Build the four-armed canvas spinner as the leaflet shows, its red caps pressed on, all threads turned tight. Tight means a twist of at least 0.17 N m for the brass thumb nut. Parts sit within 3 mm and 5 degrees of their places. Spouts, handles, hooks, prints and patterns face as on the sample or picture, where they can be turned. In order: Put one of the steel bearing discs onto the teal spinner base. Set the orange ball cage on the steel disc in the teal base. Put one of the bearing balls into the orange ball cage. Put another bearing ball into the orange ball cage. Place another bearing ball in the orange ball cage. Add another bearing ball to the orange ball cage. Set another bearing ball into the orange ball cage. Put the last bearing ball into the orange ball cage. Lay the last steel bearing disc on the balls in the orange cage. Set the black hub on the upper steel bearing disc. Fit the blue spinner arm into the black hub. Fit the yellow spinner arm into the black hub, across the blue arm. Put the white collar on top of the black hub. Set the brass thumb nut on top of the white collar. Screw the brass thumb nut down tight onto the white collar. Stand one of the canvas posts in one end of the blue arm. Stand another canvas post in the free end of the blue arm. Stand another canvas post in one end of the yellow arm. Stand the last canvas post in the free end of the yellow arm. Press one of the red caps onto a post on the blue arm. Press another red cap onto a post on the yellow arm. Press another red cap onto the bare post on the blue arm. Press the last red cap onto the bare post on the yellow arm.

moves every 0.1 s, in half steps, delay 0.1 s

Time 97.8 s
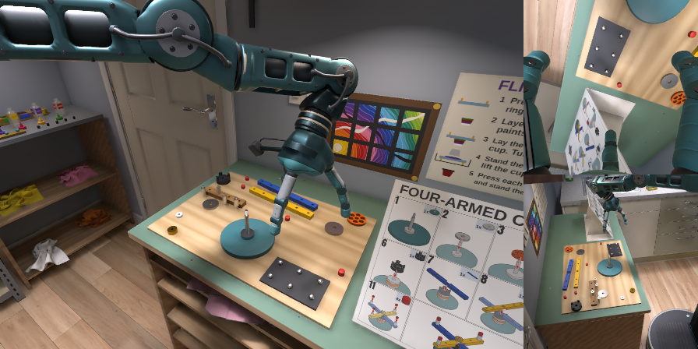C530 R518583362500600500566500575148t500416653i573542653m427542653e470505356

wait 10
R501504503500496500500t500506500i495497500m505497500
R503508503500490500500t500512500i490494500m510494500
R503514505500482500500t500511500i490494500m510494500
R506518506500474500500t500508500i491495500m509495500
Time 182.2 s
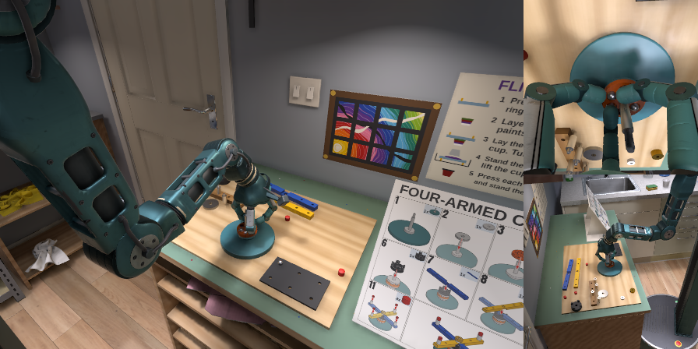C530 R492625396500600500409500458016t500485636i514508635m485508635e445577331

hold
hold
hold
hold
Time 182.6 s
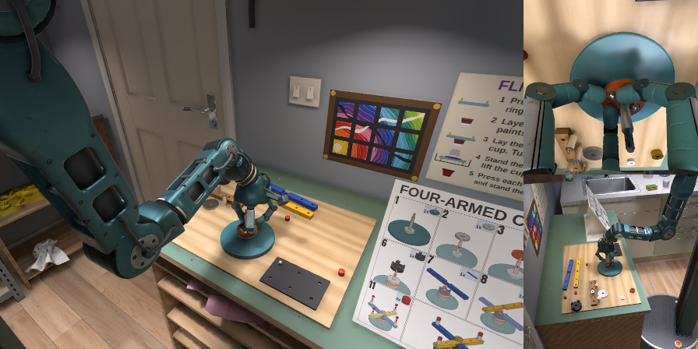C530 R492625396500600500409500458015t500485636i514508636m486508635e445577331

hold
hold
hold
Ri501501500
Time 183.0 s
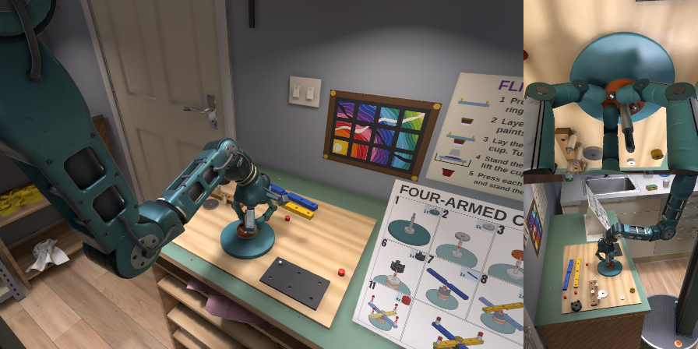C530 R492625396500600500409500458015t500485636i514508636m486508635e445577331

hold
hold
hold
hold
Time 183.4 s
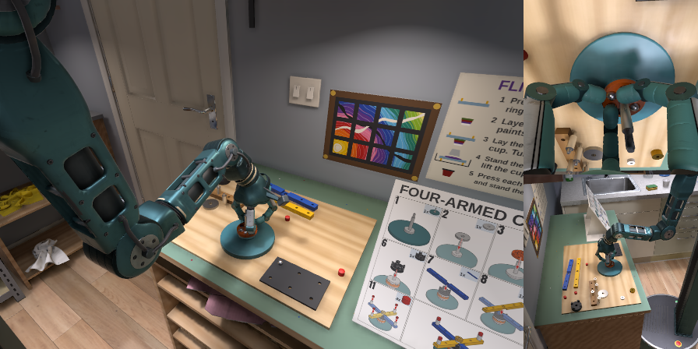C530 R492625396500600500409500458016t500485636i514508636m486508635e445577331

R500490500t500499500i501501501
R504482499i502501501m499500500
R520482498500498500500t500498500
R539488492t500498500m499501501
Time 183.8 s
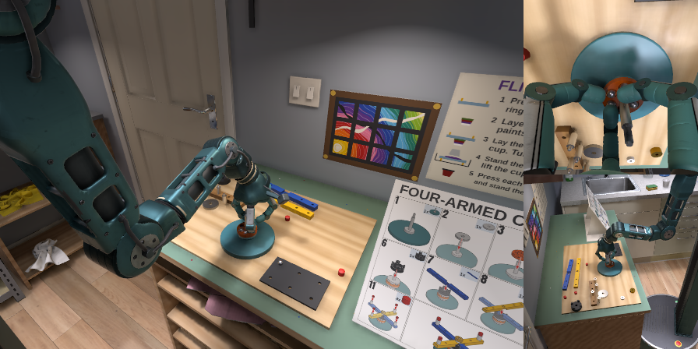C530 R492623396500600500409500458017t500484636i515509636m486508635e445576331

R562494479500498500500
R574496461500496500500
R566500440500496500500
R547504423500496500500
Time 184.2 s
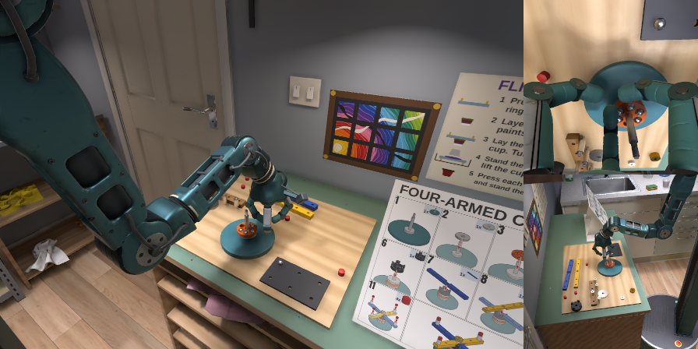C530 R502621393500600500410500456019t500482636i516509636m485509636e449576333

R519516418
R498528423501498498500
R489528444
R491520465
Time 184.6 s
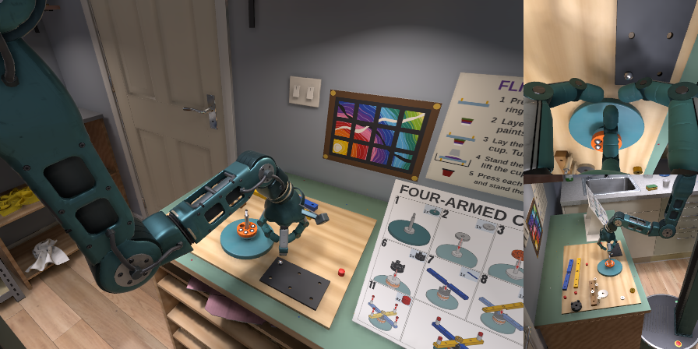C530 R510624375500600501411500454020t500482636i516509636m485509636e445577325

R497510484498498499500
hold
R500502500
hold
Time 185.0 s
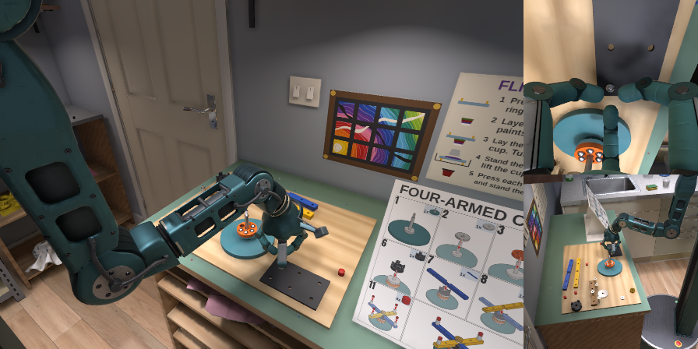C530 R509627370500600500412500453020t500482636i516509636m485509636e442578322

hold
R499506502
R499514502
R500524500
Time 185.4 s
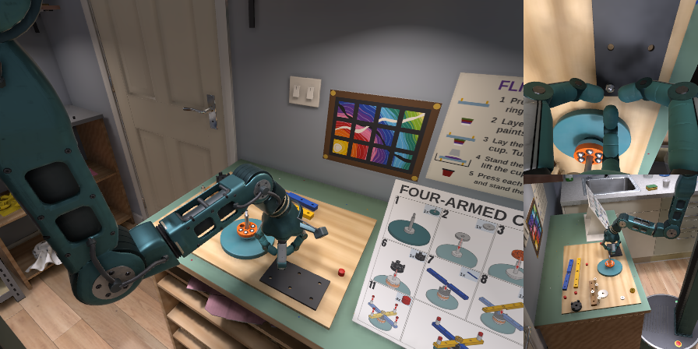C530 R509628370500600500412500453020t500482636i516509636m485509636e442578322

R500530500
R500526500
R500516500
R500508500
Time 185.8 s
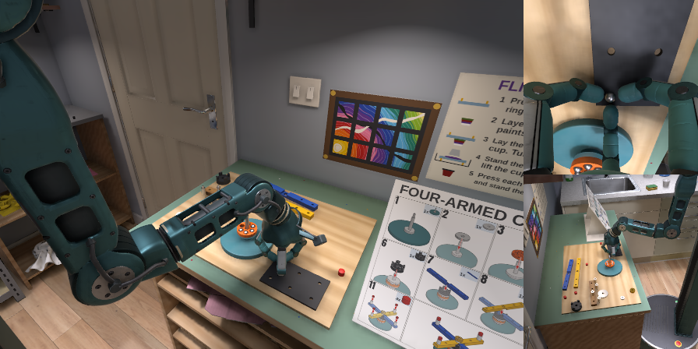C530 R509633371500600500412500453020t500482636i516509636m485509636e442578321

hold
hold
Rt500503500i498499500m502499500
Rt500505500i496498500m504498500
Ri496498500
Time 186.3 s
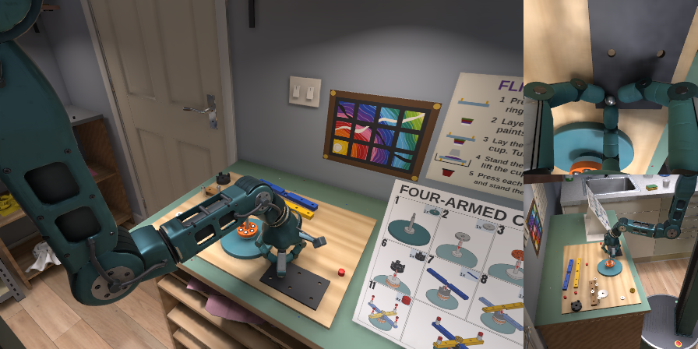C530 R509634371500600500412500453017t500484636i515509636m486508636e442578321

Rt500504500i496498500m504498500
Rt500501500i496498500m504498500
Rt500499500i496498500m499500500
Rt500501499i498499498m502499498
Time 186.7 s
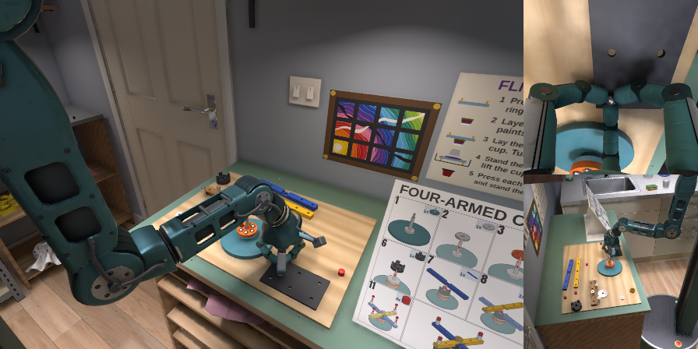C530 R509634371500600500412500453010t500487637i511507637m489507637e442578321

Rt500504497i496498496m504497496
Rt500503499i498499498m504498498
R500498500t500502499
R500494500
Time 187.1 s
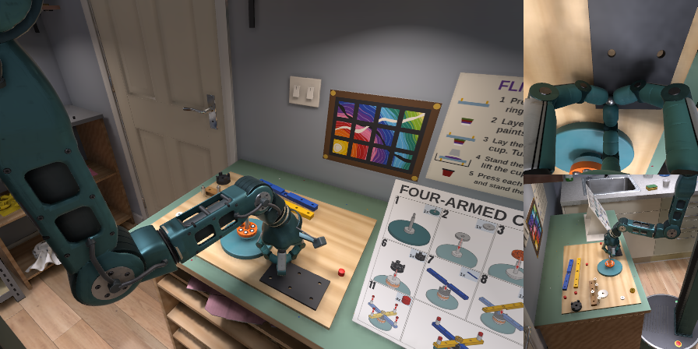C530 R509634371500600500412500453009t500487636i511506636m489506636e441578321

R500484500
R497474503
R487460515500502500500
R477450526
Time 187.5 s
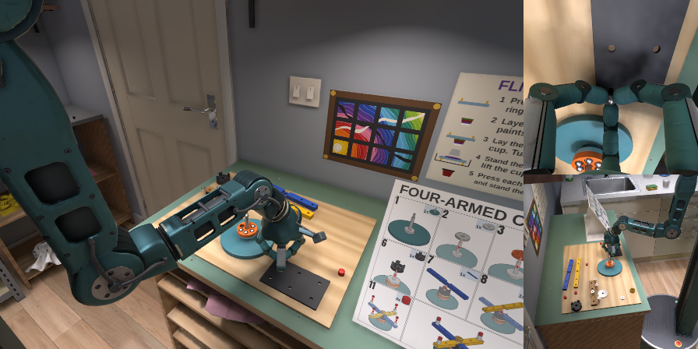C530 R508630371500600500412500453009t500487636i511506636m489506636e441578321

R466438537
R460428546
R456424551499502502500
R453430552499504502500i498498498m503497498
